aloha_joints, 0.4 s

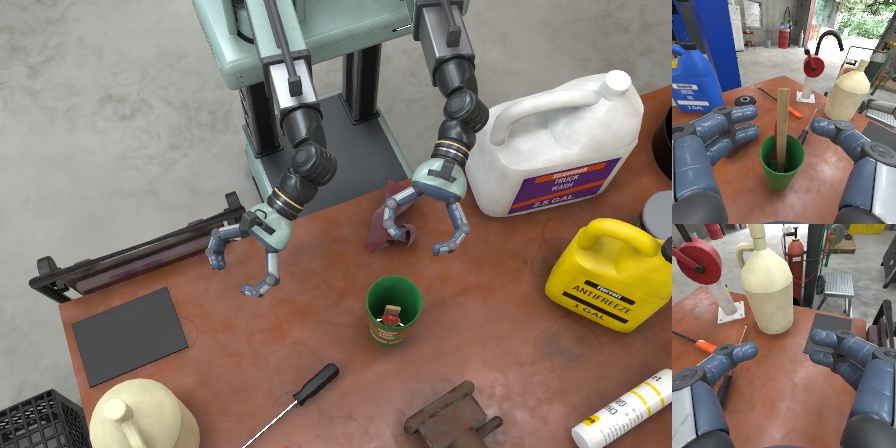R joints 8 97 89 -54 -65 158, 643 -437 241, 38 -79 -47, -91 -42 -3, 52, tips 0 -35 132, 12 33 133, -12 34 133. L joints -15 99 117 52 -37 39, 732 -136 314, 70 -68 -24, -69 -72 4, 53, tips 0 36 132, 12 -34 133, -12 -34 134. Torso joints 681. Camera 1124 -434 1362, -41 16 -90, 38 93 0
[-0.267, 1.726, 0.117, 0.904, -0.639, 0.685, 0.42, 0.000, 0.036, 0.132, 0.012, -0.034, 0.133, -0.012, -0.034, 0.134, 0.144, 1.700, 0.089, -0.944, -1.127, 2.749, 0.41, 0.000, -0.035, 0.132, 0.012, 0.033, 0.133, -0.012, 0.034, 0.133, 0.681]

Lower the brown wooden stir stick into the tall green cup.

[-0.224, 1.809, 0.087, 0.868, -0.725, 0.744, 0.42, 0.000, 0.037, 0.133, 0.012, -0.034, 0.133, -0.012, -0.034, 0.134, 0.144, 1.700, 0.089, -0.943, -1.127, 2.749, 0.41, 0.000, -0.035, 0.132, 0.012, 0.034, 0.133, -0.012, 0.034, 0.134, 0.681]
